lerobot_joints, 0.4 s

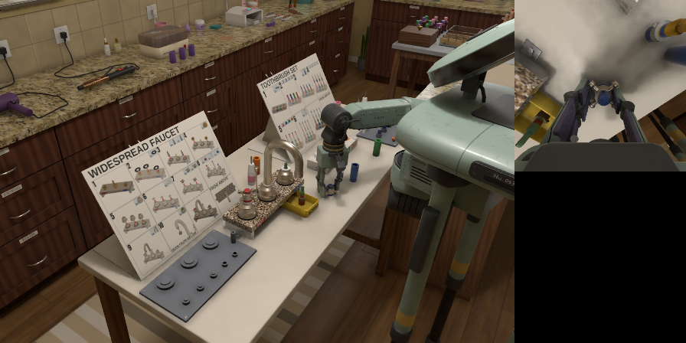R joints 73 101 -67 142 -65 95 -77, 499 6 882, 0 0 -100, -51 -86 0, 37. Torso joints 580. Base. Camera -210 918 1664, 64 -55 -54, -65 -76 0
{"j1.pos": 72.6, "j2.pos": 101.1, "j3.pos": -66.9, "j4.pos": 141.8, "j5.pos": -64.9, "j6.pos": 95.1, "j7.pos": -77.0, "grip.pos": 31, "t1.pos": 579.9, "forward.pos": 0.0, "left.pos": 0.0, "turn_left.pos": 0.0}

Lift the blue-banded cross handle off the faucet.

{"j1.pos": 72.6, "j2.pos": 101.1, "j3.pos": -66.9, "j4.pos": 141.7, "j5.pos": -64.9, "j6.pos": 95.1, "j7.pos": -77.1, "grip.pos": 57, "t1.pos": 579.9, "forward.pos": 0.1, "left.pos": 0.0, "turn_left.pos": 0.0}
